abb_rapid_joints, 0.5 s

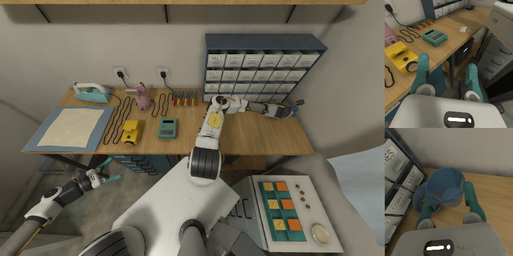R joints 53 90 -79 84 -38 -32 -63, -60 -813 136, -27 -84 -47, -95 31 0, 54. L joints 82 75 67 127 3 48 49, 345 85 154, -6 -96 -26, -95 14 -30, 72. Torso joints 721. Camera -10 -50 729, 38 -38 -84, -70 -71 0
T_ROB_R: MoveAbsJ [53.3,89.9,-79.3,83.9,-37.9,-32.2,-63.2], vmax, fine, tool0;
T_ROB_R: g_MoveTo 54.5;
T_ROB_L: MoveAbsJ [81.9,74.7,67.0,127.5,2.7,48.5,48.6], vmax, fine, tool0;
T_ROB_L: g_MoveTo 72.0;
Set_torso [720.8];

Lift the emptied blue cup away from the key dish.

T_ROB_R: MoveAbsJ [53.6,89.9,-79.4,83.8,-37.8,-32.3,-63.3], vmax, fine, tool0;
T_ROB_R: g_MoveTo 50.3;
